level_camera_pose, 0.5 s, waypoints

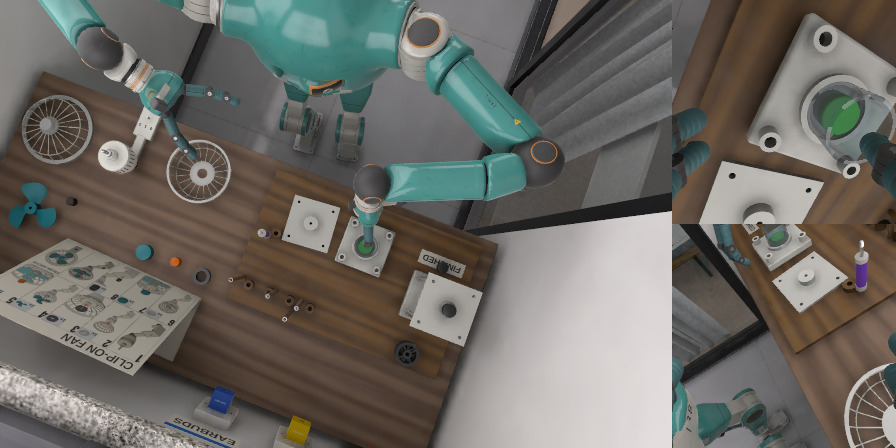R -265 857 271, 67 62 -41, -68 29 -68, 126, tips 0 -75 146, 12 74 147, -12 74 147. L 72 995 81, 1 98 -22, 7 -22 -97, 98, tips 0 58 146, 12 -57 147, -12 -56 147. Base. Camera 1086, 0 100 7, 100 0 0
R434714318567562459432529432126t500500500i500500500m500500500 L518749270501598478507478403098t500500500i500500500m500500500 B500500500

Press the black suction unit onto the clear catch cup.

L515743266505597478502478402086t500493500i500504500m500505500
